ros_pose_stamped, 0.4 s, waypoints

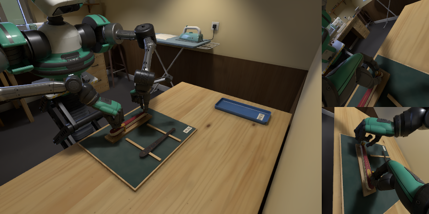R 470 -64 70, 0 0 -100, 64 77 0, 0, tips 15 41 124, 24 50 125, 7 50 126, -10 41 60, -22 40 55. L 473 108 66, 0 2 -100, 85 -53 -1, 24, tips 15 -27 124, 24 -66 125, 6 -66 125, -10 -41 63, -22 -40 57. Base. Camera 981 -398 508, -54 66 -52, 78 63 -1
right_pose: {position: {x: 0.4701, y: -0.0639, z: 0.0704}, orientation: {x: 0.342, y: 0.940, z: 0.001, w: 0.002}}
right_gripper: {position: 0.0000}
right_thumb: {thumb_x: 0.0152, thumb_y: 0.0410, thumb_z: 0.1244}
right_index: {index_x: 0.0236, index_y: 0.0504, index_z: 0.1253}
right_middle: {middle_x: 0.0066, middle_y: 0.0502, middle_z: 0.1255}
right_ring: {ring_x: -0.0098, ring_y: 0.0412, ring_z: 0.0605}
right_little: {little_x: -0.0215, little_y: 0.0404, little_z: 0.0549}
left_pose: {position: {x: 0.4727, y: 0.1085, z: 0.0656}, orientation: {x: -0.876, y: -0.483, z: -0.005, w: 0.009}}
left_gripper: {position: 0.0237}
left_thumb: {thumb_x: 0.0146, thumb_y: -0.0274, thumb_z: 0.1242}
left_index: {index_x: 0.0237, index_y: -0.0661, index_z: 0.1252}
left_middle: {middle_x: 0.0062, middle_y: -0.0661, middle_z: 0.1251}
left_ring: {ring_x: -0.0100, ring_y: -0.0410, ring_z: 0.0626}
left_little: {little_x: -0.0216, little_y: -0.0400, little_z: 0.0567}
base: {forward: 0.0000, left: 0.0000, turn_left: 0.000}

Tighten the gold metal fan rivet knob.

right_pose: {position: {x: 0.4701, y: -0.0644, z: 0.0702}, orientation: {x: 0.343, y: 0.939, z: 0.000, w: 0.002}}
right_thumb: {thumb_x: 0.0153, thumb_y: 0.0448, thumb_z: 0.1234}
right_index: {index_x: 0.0237, index_y: 0.0488, index_z: 0.1249}
right_middle: {middle_x: 0.0063, middle_y: 0.0487, middle_z: 0.1248}
right_ring: {ring_x: -0.0099, ring_y: 0.0413, ring_z: 0.0602}
right_little: {little_x: -0.0212, little_y: 0.0404, little_z: 0.0549}
left_pose: {position: {x: 0.4730, y: 0.1085, z: 0.0712}, orientation: {x: -0.876, y: -0.483, z: -0.005, w: 0.008}}
left_gripper: {position: 0.0283}
left_thumb: {thumb_x: 0.0147, thumb_y: -0.0258, thumb_z: 0.1242}
left_index: {index_x: 0.0237, index_y: -0.0685, index_z: 0.1252}
left_middle: {middle_x: 0.0067, middle_y: -0.0692, middle_z: 0.1251}
left_ring: {ring_x: -0.0100, ring_y: -0.0401, ring_z: 0.0655}
left_little: {little_x: -0.0209, little_y: -0.0398, little_z: 0.0592}
base: {forward: -0.0004, left: 0.0005, turn_left: 0.001}
